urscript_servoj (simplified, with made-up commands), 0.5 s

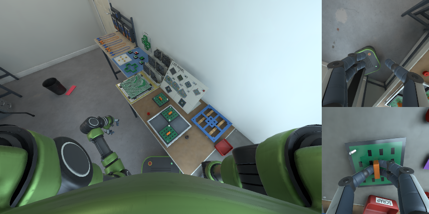R joints 90 0 91 35 -70 118, 144 -643 882, 1 0 -100, -84 55 -1, 6, tips 0 -9 144, 12 14 146, -12 14 146. L joints 37 -15 122 36 -89 118, 363 349 976, 0 0 -100, 86 -51 0, 44, tips 0 31 145, 12 -30 146, -12 -30 146. Torso joints 767. Base. Head 0 60. Camera 98 -1 1756, 50 0 -87, 0 -100 0
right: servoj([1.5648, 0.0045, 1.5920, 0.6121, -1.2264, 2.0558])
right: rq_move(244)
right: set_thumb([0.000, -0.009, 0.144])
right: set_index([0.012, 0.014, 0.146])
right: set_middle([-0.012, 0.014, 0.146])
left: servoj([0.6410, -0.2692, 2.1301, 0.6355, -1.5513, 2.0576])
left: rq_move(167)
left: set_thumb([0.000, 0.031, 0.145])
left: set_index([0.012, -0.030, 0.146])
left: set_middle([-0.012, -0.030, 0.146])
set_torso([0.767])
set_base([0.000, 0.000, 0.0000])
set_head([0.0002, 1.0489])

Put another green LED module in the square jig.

right: servoj([1.5632, 0.0027, 1.6484, 0.6018, -1.2698, 2.0893])
right: rq_move(255)
right: set_thumb([0.000, 0.023, 0.121])
right: set_index([0.012, -0.014, 0.131])
right: set_middle([-0.012, -0.014, 0.131])
left: rq_move(166)
set_head([-0.0012, 1.0487])
